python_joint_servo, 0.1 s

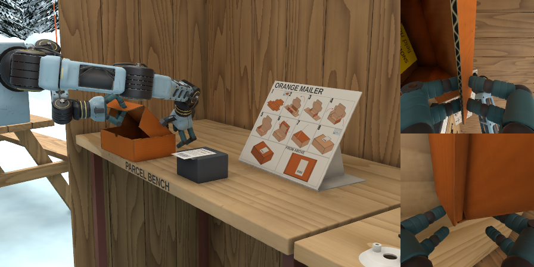R joints 81 31 -93 57 114 -55 -71, 644 -131 912, 22 52 -83, -1 85 53, 57, tips 19 -37 119, 19 36 119, -19 37 119, -19 -37 119. L joints 96 7 -125 119 -11 -92 -58, 477 -76 1040, 93 -36 0, 0 -1 100, 0, tips 19 7 107, 19 -7 107, -19 -8 108, -19 5 106. Torso joints 706. Base. Camera -465 -1451 1289, 67 72 -20, 73 -68 0
right.servo_j([1.412, 0.535, -1.628, 0.988, 1.993, -0.962, -1.246])
right.gripper.move(0.057)
right.move_thumb(0.019, -0.037, 0.119)
right.move_index(0.019, 0.036, 0.119)
right.move_middle(-0.019, 0.037, 0.119)
right.move_ring(-0.019, -0.037, 0.119)
left.servo_j([1.684, 0.127, -2.180, 2.078, -0.188, -1.598, -1.004])
left.gripper.move(0.000)
left.move_thumb(0.019, 0.007, 0.107)
left.move_index(0.019, -0.007, 0.107)
left.move_middle(-0.019, -0.008, 0.108)
left.move_ring(-0.019, 0.005, 0.106)
torso.move(0.706)
base.move(0.000, 0.000, 0.000)

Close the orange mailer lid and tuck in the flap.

right.servo_j([1.409, 0.535, -1.627, 0.987, 1.995, -0.964, -1.259])
right.move_index(0.019, 0.037, 0.119)
left.servo_j([1.624, 0.075, -2.259, 1.947, -0.314, -1.618, -0.949])
left.move_thumb(0.019, 0.000, 0.103)
left.move_index(0.019, 0.000, 0.101)
left.move_middle(-0.019, 0.002, 0.100)
left.move_ring(-0.019, -0.003, 0.101)
